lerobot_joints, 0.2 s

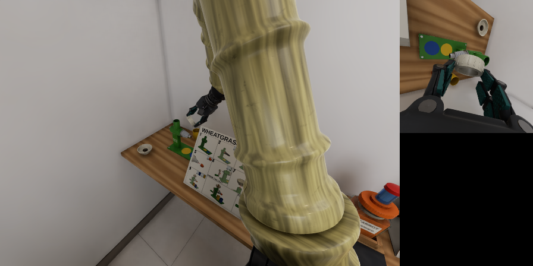R joints 154 0 -38 120 83 -43 -18, 676 -479 252, 60 15 -79, 78 9 62, 58. Torso joints 650. Base. Head -39 34. Camera 118 -57 637, 64 -52 -56, -63 -78 0
{"j1.pos": 153.8, "j2.pos": -0.2, "j3.pos": -38.5, "j4.pos": 120.1, "j5.pos": 83.1, "j6.pos": -42.5, "j7.pos": -17.7, "grip.pos": 52, "t1.pos": 649.8, "forward.pos": 0.0, "left.pos": 0.0, "turn_left.pos": 0.0, "pan.pos": -39.2, "tilt.pos": 34.3}

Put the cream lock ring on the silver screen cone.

{"j1.pos": 152.4, "j2.pos": 0.7, "j3.pos": -39.6, "j4.pos": 119.4, "j5.pos": 82.1, "j6.pos": -44.1, "j7.pos": -9.2, "grip.pos": 43, "t1.pos": 649.5, "forward.pos": 0.0, "left.pos": 0.0, "turn_left.pos": 0.0, "pan.pos": -39.1, "tilt.pos": 34.3}
